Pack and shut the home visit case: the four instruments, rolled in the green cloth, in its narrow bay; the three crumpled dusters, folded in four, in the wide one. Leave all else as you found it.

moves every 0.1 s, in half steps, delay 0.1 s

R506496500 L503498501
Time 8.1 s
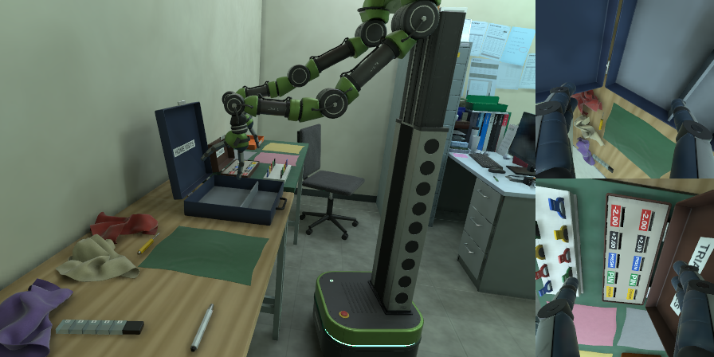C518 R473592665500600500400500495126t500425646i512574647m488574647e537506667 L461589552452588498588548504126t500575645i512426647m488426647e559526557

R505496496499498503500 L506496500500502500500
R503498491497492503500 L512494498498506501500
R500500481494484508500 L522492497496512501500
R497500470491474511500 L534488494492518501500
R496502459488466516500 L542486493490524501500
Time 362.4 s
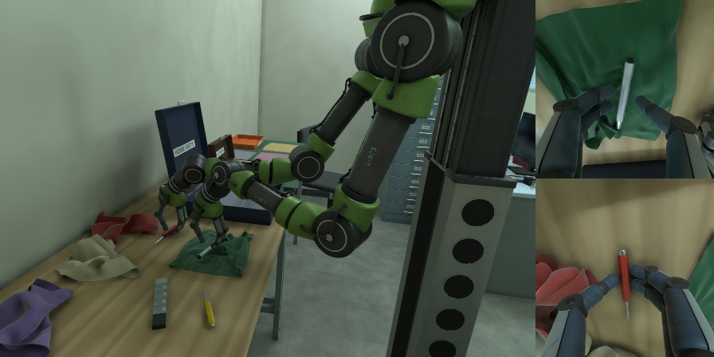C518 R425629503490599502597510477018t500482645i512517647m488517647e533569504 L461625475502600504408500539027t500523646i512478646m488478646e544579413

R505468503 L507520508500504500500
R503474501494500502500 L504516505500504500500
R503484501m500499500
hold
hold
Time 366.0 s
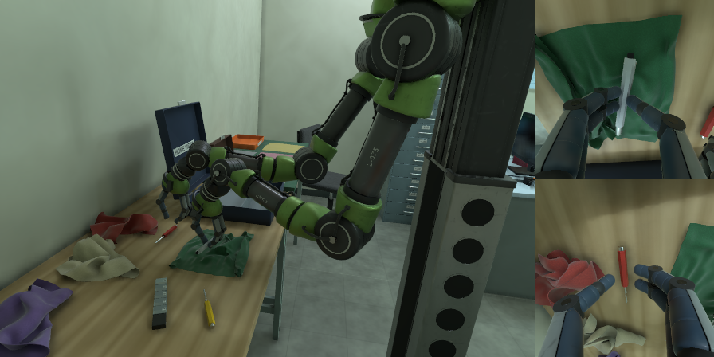C518 R427619504489599497597510476026t500478645i512521647m488521647e536571505 L461622470501600503406500535007t500511645i512487647m488486647e546580412

R521484502501500496500 L492496402498468501500
R534488500501500496500 L493498399498466501500
R546488498501500496500 L493496397498466501500
R568492495503500495500 L493496397498466501500
R582492493503500495500 L493496397498468501500
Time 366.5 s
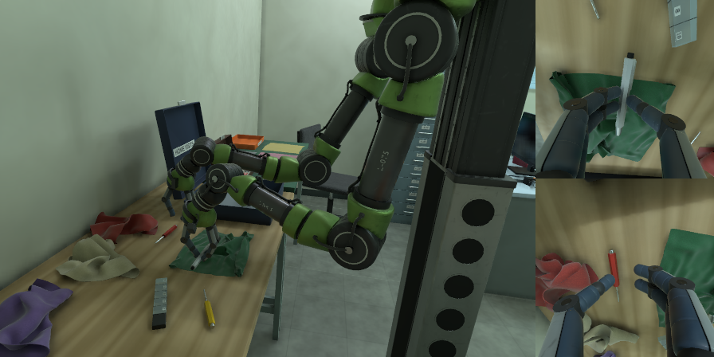C518 R433617504492600498597507476026t500478645i512521647m488521647e539572506 L459621450500600503401500512007t500511645i512487647m488486647e551581406

R598496490 L493498399498468501500
R603496488501500496500 L493498399498466501500
R607498487500500494500 L494502401498464501500
R607496487 L493506404498464501500
R608498489500500494500 L494514414498464501500
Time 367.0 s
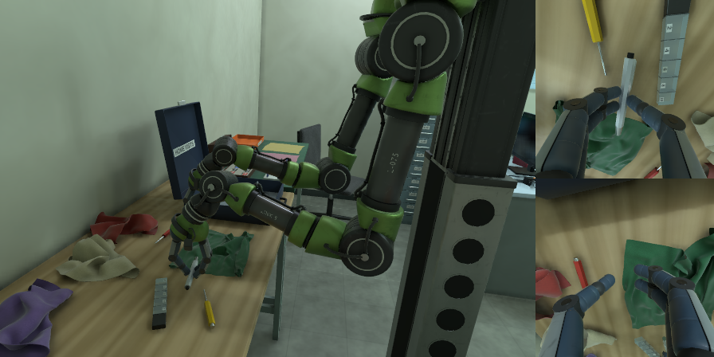C518 R452616502495600499597505476026t500478645i512521647m488521647e555578506 L458621429500600502401500489007t500511645i512487647m488486647e555582402

R608498489 L497522425498468501500
R608496489500500494500 L499528444498474501500
R607496487 L500530460498482501500
R599496489503500495500 L500528479
R589498489501500496500 L501526491500494500500
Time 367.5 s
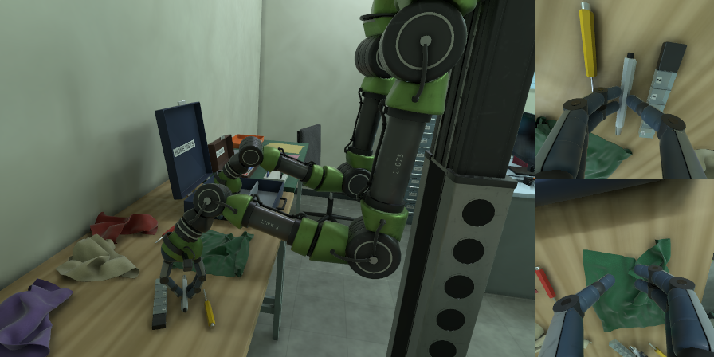C518 R473615499498600499597502476026t500478645i512521647m488521647e573582507 L457626417499600502405500470007t500511645i512487647m488486647e557582400

R567498493501500496500 L501518497
R549498495 L502514499
hold
R514500498
hold
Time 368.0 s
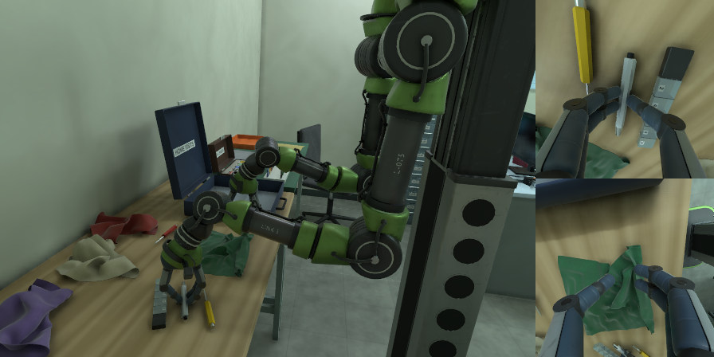C518 R485615498500600500597500476026t500478645i512521647m488521647e584582508 L457630416499600502405500468007t500511645i512487647m488486647e557582400

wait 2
Lt500490496i500509497m500508497
Lt500497499i500503499m500503499
Lt500501500i500499500m500499500
Lt500502500i500498500m500498500
Lt500503500i500497500m500497500
Lt500504500i500496500m500496500
Lt500510500i500492500m500492500
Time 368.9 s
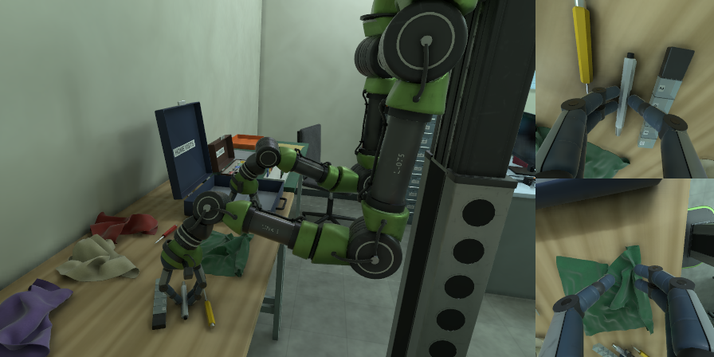C518 R485615498500600500597500476026t500478645i512521647m488521647e584582508 L457630416499600502405500468012t500514646i512484647m488484647e557582400

Li500494500m500495500
Lt500506500i500495499m500498500
Li500497499
Li500500499
hold
Li500501500
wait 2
R500498500t500499500i500501500m500501500 L500496500t500501500m500499500
R498498501 L500490500i500499500
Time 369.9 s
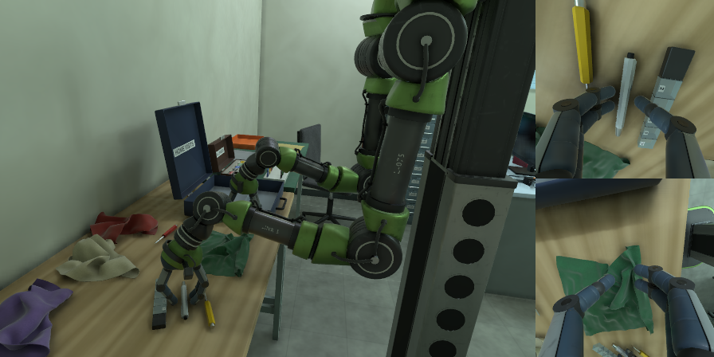C518 R485615498500600500597500476026t500478645i512521647m488521647e584582508 L457630416499600502405500468026t500522646i512479646m488479647e557582400

R492500502500502500500 L500482500
R489500504 L503476501
R485500505500504500500 L501468504500502500500
R482500504 L499466509
R480500504500504500500 L494468521500508500500
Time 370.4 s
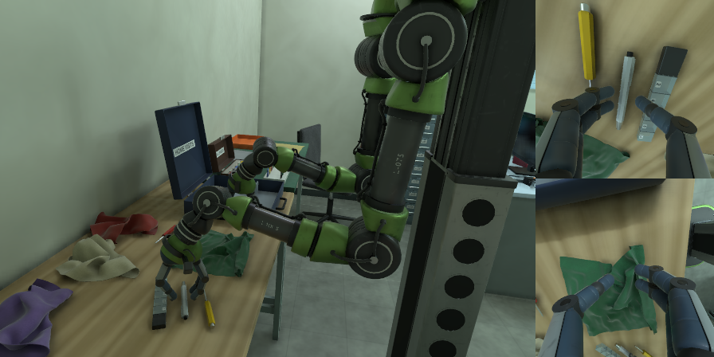C518 R483615498500600500597500475028t500477646i512522647m488522647e583582508 L456626416499600502405500469028t500523646i512478646m488478647e557582400

R480500504500504500500 L490474535500512500500
R481500506500504500500 L483482554500520500500
R481502506500504500500 L478488570500524500500
R477502505500506500500 L473492580500528500500
R473502507501506502500 L472494584500530500500
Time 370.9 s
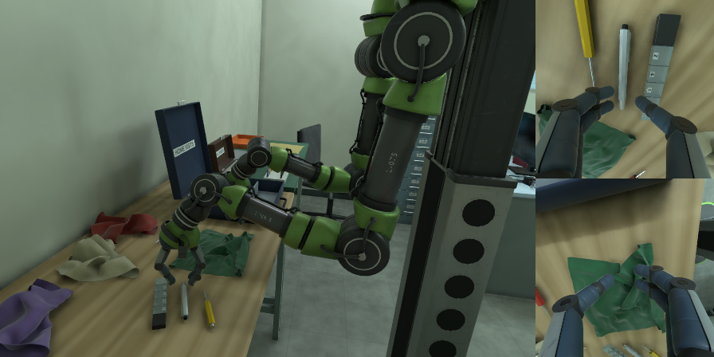C518 R479616499500600500596500472028t500477646i512522647m488522647e578582507 L453622425500600502402500479028t500523646i512478646m488478647e553582402

R463504510501508502500 L471496587500530500500
R451508511501510502500 L472496589500532500500
R436514516500512500500 L472496589501532502500
R424518518500514500500 L471496587503530501500
R420518519500514500500 L473496580502528499500
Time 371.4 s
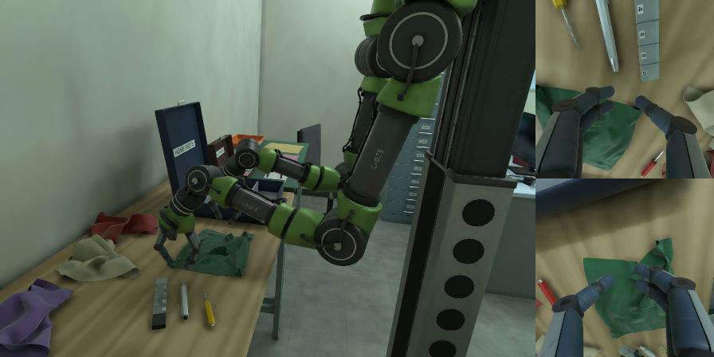C518 R469617502500600500594500466028t500477646i512522647m488522647e571581506 L447621443500600501400500501028t500523646i512478646m488478647e544580407

R426516519500514500500 L476496570502526499500
R442512514501510502500 L482496554500520500500
R461508510501508502500 L489498537501514502500
R480504504 L496498520
hold
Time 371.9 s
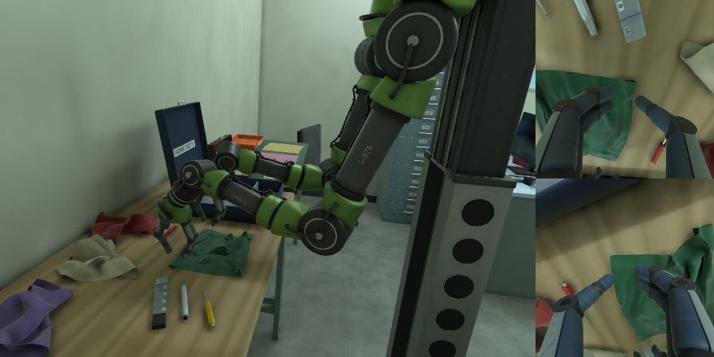C518 R456621505500600500591500459028t500477646i512522647m488522647e558579506 L443621455500600501401500516028t500523646i512478646m488478647e536577412

hold
hold
R500504500 L502504499
R501512502 L503510501
R501520502 L503520501
R503528501 L504528501498500501500
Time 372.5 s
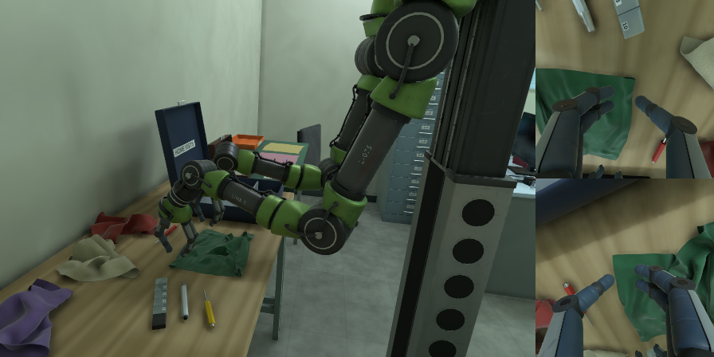C518 R455621505500600500591500458028t500477646i512522647m488522647e557579506 L443621456500600502401500517028t500523646i512478646m488478647e536577413

R503532501 L504532501
R504534501 L507534502
R503528501 L505528503498500501500
R503522501 L504522501
R503514501 L502512499
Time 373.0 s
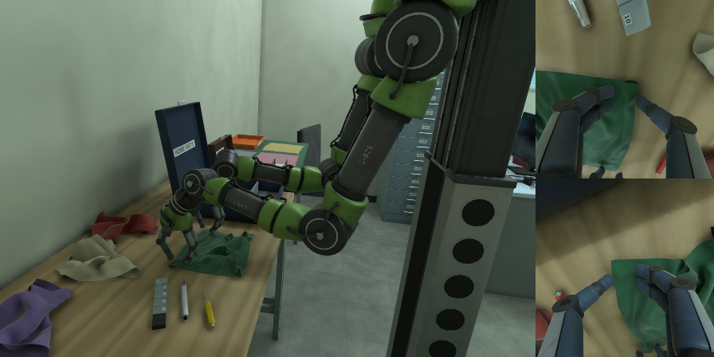C518 R455628505500600500591500458028t500477646i512522647m488522647e557579506 L443628456500600501401500517028t500523646i512478646m488478647e537578413

hold
L502502499
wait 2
L502500499
R502502499 L502502499
R502504499 L502504499
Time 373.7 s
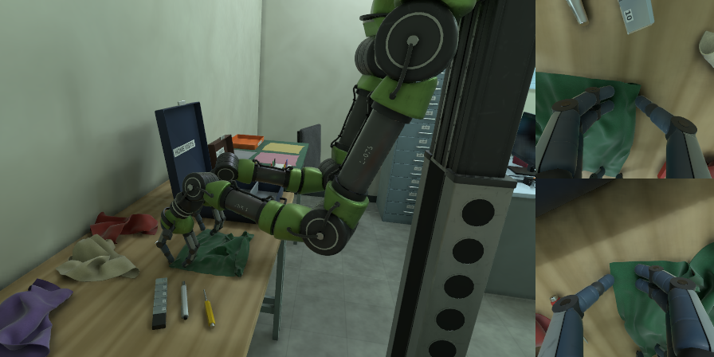C518 R456630506500600500591500458028t500477646i512522647m488522647e558579506 L443630456500600500401500517028t500523646i512478646m488478647e537578413

R502506499 L502506499
R502506499 L502508499
Rm500501500
R500506500i500501500
hold
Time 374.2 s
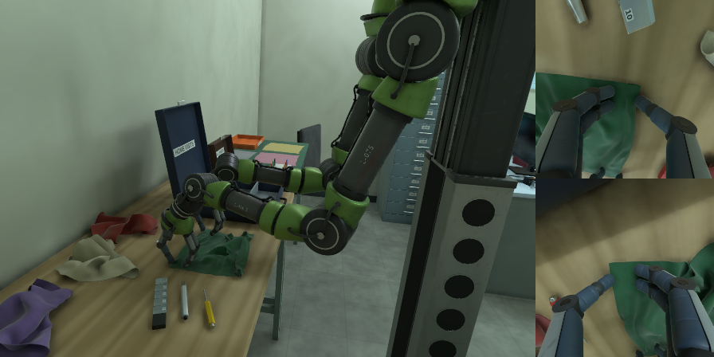C518 R456630505500600500591500458027t500477646i512521646m488521647e558579506 L443630456500600500401499517028t500523646i512478646m488478646e537578413

Rm500502500 Li500500501
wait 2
Rt500505500i500496500m500496500 Lt500495500i500505500m500504500
R502504499 L502506499
Lt500495500m500504500
Rt500505500i500496500m500496500 L504504499t500495500i500504500m500504500
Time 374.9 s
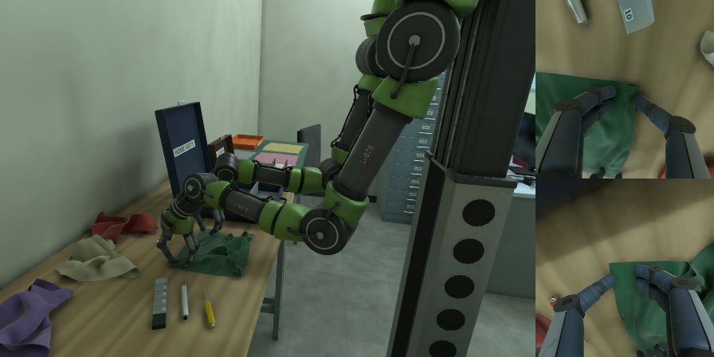C518 R455630506500600500591500458023t500480645i512520646m488520646e557579506 L443630456500600500401500517023t500521646i512481646m488480646e537578413

Rt500505500m500496500 Lt500495500i500504500m500504500
Ri500496500m500496500 Lt500495500m500504501
Rt500505500m500496500 Lt500495500i500504501m500504501
Rt500505500i500496500m500496500 L504506499t500495500i500504500m500504500
Rt500505500m500496500 Lt500495500i500504500m500505500
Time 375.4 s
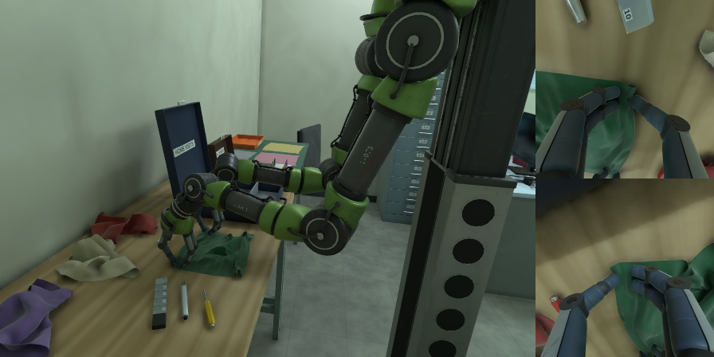C518 R455630506499600500591501458013t500485645i512515646m488515646e558579506 L443630456499600500401499517012t500515646i512485646m488486647e537578413

Rt500505500i500496501m500496501 Lt500495500i500505500m500505500
Rt500505500m500496500 Lt500495500m500505500
Rt500505500i500496500m500495500 Lt500494500i500505500m500505500
Rt500505500i500495500m500495500 Lt500494500i500505500m500505500
Rt500505500m500495500 L504506499t500494500i500505500m500505500
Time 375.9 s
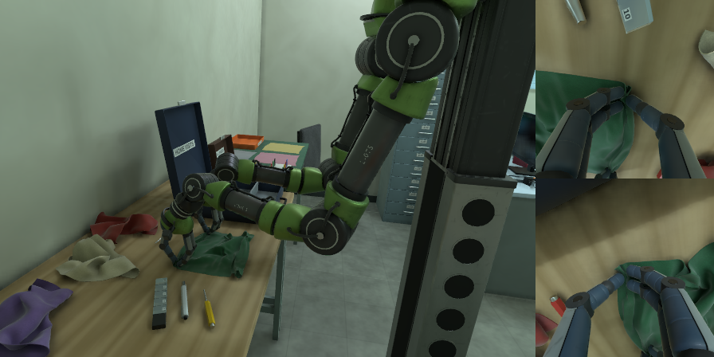C518 R455630505499600500591500458000t500492646i512510646m488508647e558579506 L443630456499600500401499517000t500509646i512492647m488492647e537578413

Rt500505500i500496500m500495500 Lt500494500i500505500m500506500
Rt500506500i500495500m500495500 L506506498t500495499i500506499m500507499
Ri500495500m500494499 Li500503499m500503499
Rt500502499i500495500m500498499 Lt500484492i500512494m500513494
Rt500505498i500498499m500496498 Lt500473484i500521489m500521489
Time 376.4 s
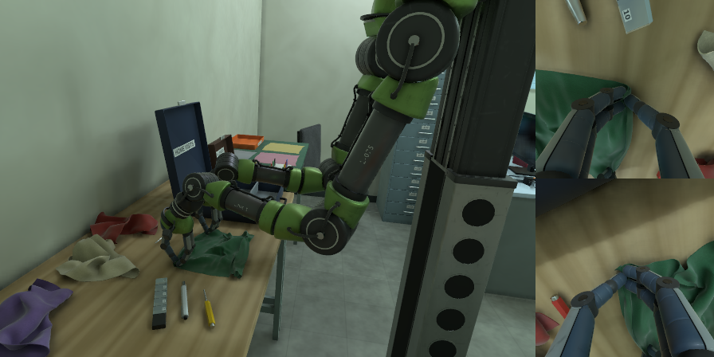C518 R455630506499600500591501458000t500494647i512506647m488506648e558579506 L443629456499600500401499517000t500508648i512493648m488494648e537578413

Rt500516492i500489495m500487494 L504506499t500466477i500527485m500527484
R504504499t500526484i500481489m500479489
Rt500533477i500475485m500473484
R504504499
Ri500477487 L504506499
hold
R503506501
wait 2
R504504499
hold
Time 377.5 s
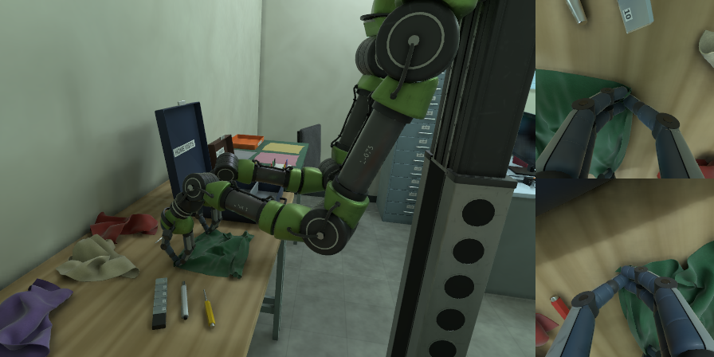C518 R455630505500600500591500458000t500496646i512503646m488505647e557579506 L443630456499600500401499517000t500506646i512495647m488495647e537578413

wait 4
R503502501 L503502497
R503498501500498500500 L503500497
R500492500501498502500 L503492497500500500500
R500482500503496503500 L501482497501500502500
R498474501503494503500t500530479m500474485 L501472497501500504500
R498466501504494505500t500523484i500482489m500478488 L499466498502500506500
R496462499502494506500m500481489 L499462498500500506500
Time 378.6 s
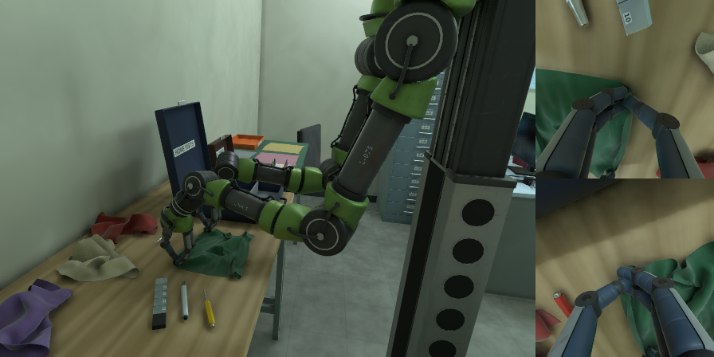C518 R455627506498600501592502460000t500504642i512498644m488499644e558579506 L443627456498600501401498517000t500506646i512495647m488495647e538578412

R494460500502492508500m500481489 L497460499501500508500
R488456502503492510500 L494458500501500510500
R484454503503490510500 L492456501501500510500
R482454504504490511500 L490454501502500512500
R482456504504490511500t500490504i500506503m500506502 L490456501501500510500
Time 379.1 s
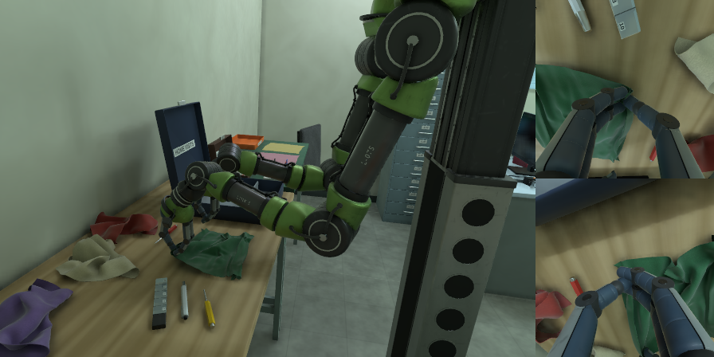C518 R453620506493600503593507465000t500504642i512498644m488498644e558579506 L442620456493600501402493517000t500506646i512495647m488495647e539578412

R486466502503492510500 L492466501501500510500
R490476501t500491503m500505502 L494476500
R496486499501498504500 L497486499501500504500
Rt500495501i500503501m500502501
Ri500504501m500503501
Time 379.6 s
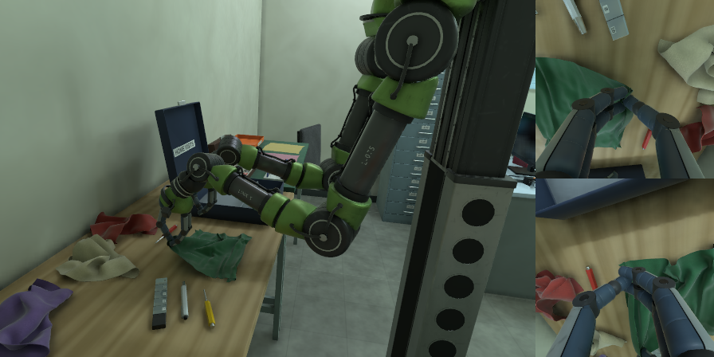C518 R450613507488599504594513470000t500501643i512500645m488501645e558579506 L440614456487599502402487517000t500506646i512495647m488495647e539578412

Rt500494502i500505502m500504502
Rt500494502i500505502m500504501
hold
Ri500505502
Rt500494502
Rt500494501
Rt500493501i500506502m500505502
R501504497499498498500t500488502i500512503m500511503 L503502501
R500508494498496494500t500478504i500522504m500521504 L503504501
R498518488497492490500t500471504i500525504m500524503 L503508503499500498500
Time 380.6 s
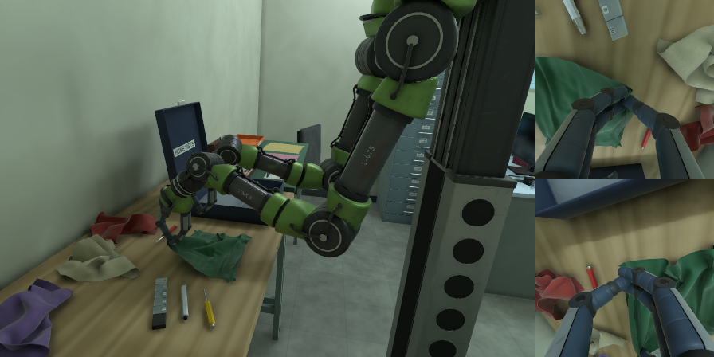C518 R450613506487599504594513470000t500499641i512500644m488500645e558579506 L440613456487599502402487517000t500506646i512495647m488495647e539578412

R497524484496490489500i500524503m500523502 L503510503
R496528480496490487500t500488501i500513500m500512500 L501512504499500496500
R496528480496488487500t500497500i500506499 L503512503499500496500
R498528480498490488500t500501500i500501499m500501499 L503512503501500496500
R499530484498490488500i500499499 L504512505501500496500
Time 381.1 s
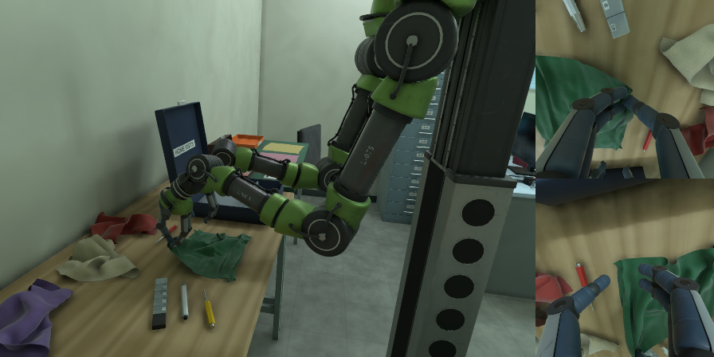C518 R449618503495600501597505476039t500471645i512527648m488527648e554578506 L440616457489599502402489517000t500506646i512495647m488495647e538578412

R500532487498492492500m500499499 L504512505501500496500
R499532492499494496500i500499500 L503512503499500496500
R501534496499494498500t500501501i500499500m500499500 L503512503499500496500
R501532497 L501510504499500496500
R501528497500496500500i500499500m500499500 L501508504
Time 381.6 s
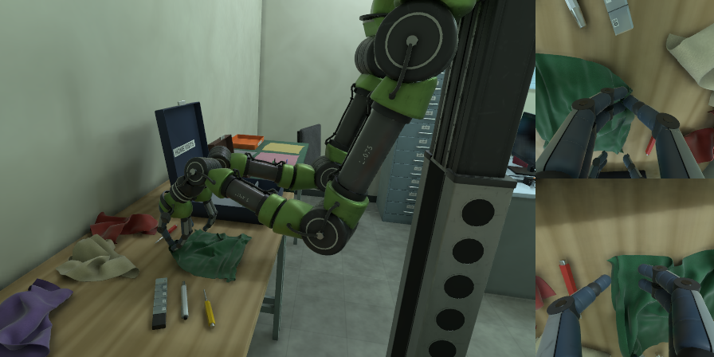C518 R449625501500600500598500481036t500472645i512526647m488526647e552577505 L440618458492600501402492517000t500506646i512495647m488495647e537578413

R501522497t500502500i500499500 L503508503
hold
hold
hold
R502500499
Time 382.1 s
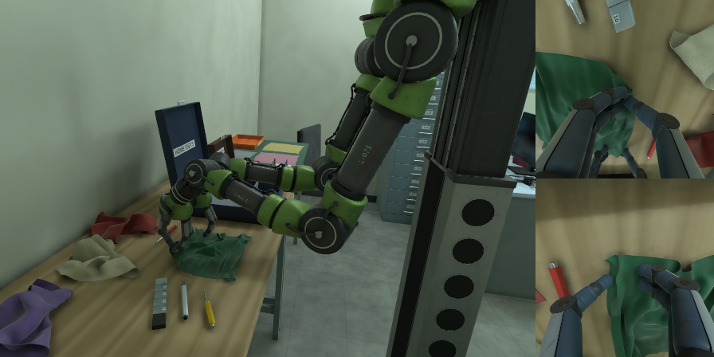C518 R449629501501600500599499483034t500474646i512525647m488525647e552577505 L440620458493600501402493517000t500506646i512495647m488495647e537577413

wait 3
R503502501
R503504501
R503506501
R502506499
Rm500499500
